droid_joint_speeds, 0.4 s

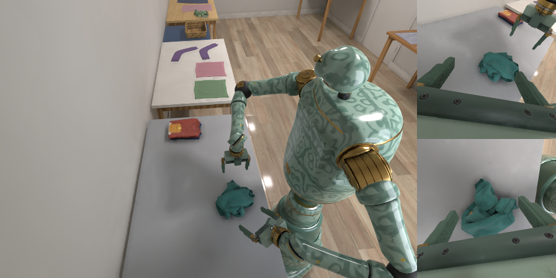R joints 71 32 -101 109 -142 90 -40, 359 -115 149, 1 0 -100, -100 -10 -1, 110. L joints -26 48 0 127 98 -43 -42, 334 207 235, 52 -74 -43, -82 -58 1, 110. Torso joints 468. Base. Camera 502 662 1135, -1 -71 -70, -100 5 -4

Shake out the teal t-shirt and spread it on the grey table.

[0.08, 0.00, -0.06, 0.05, 0.04, -0.03, 0.06, 0.00, -0.03, 0.18, -0.06, 0.05, -0.02, 0.22, -0.02, 0.00, -0.041, 0.000, 0.000, 0.000]
